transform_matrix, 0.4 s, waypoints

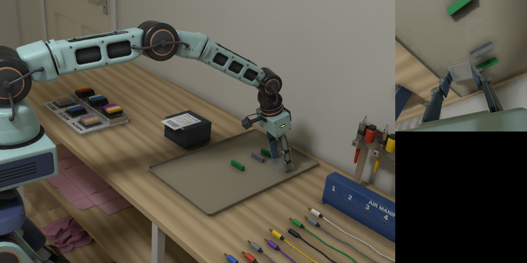R 783 -160 792, 31 -6 -95, 19 98 -1, 55. Base. Camera -224 -1047 1533, 54 71 -45, 81 -58 6
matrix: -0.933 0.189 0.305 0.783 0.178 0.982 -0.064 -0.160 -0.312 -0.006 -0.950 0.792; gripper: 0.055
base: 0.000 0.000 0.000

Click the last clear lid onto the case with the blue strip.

matrix: -0.933 0.189 0.306 0.777 0.178 0.982 -0.065 -0.151 -0.313 -0.006 -0.950 0.845; gripper: 0.047
